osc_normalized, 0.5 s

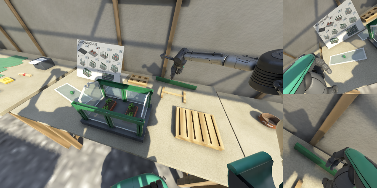R 662 -407 104, -1 0 -100, 80 -60 -1, 26, tips 15 26 124, 24 67 125, 6 68 125, -10 40 66, -22 39 60. L 520 440 317, 0 0 -100, -94 34 0, 19, tips 15 -23 124, 15 -70 125, 7 -44 74, -10 -40 66, -21 -39 59. Base. Head -14 37. Camera 141 -22 494, 69 -20 -69, -25 -97 3

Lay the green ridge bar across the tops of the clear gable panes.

[0.140, -0.343, -0.229, 0.000, -0.002, -0.012, 0.45, 0.000, 0.000, 0.000, 0.000, 0.000, 0.000, 0.000, 0.000, 0.000, 0.000, 0.000, 0.000, 0.000, 0.000, 0.000, 0.000, 0.000, 0.000, 0.000, 0.000, 0.000, 0.61, 0.000, 0.000, 0.000, 0.000, 0.000, 0.000, 0.000, 0.000, 0.000, 0.000, 0.000, 0.000, 0.000, 0.000, 0.000, 0.000, 0.000, 0.000, 0.000, 0.000]
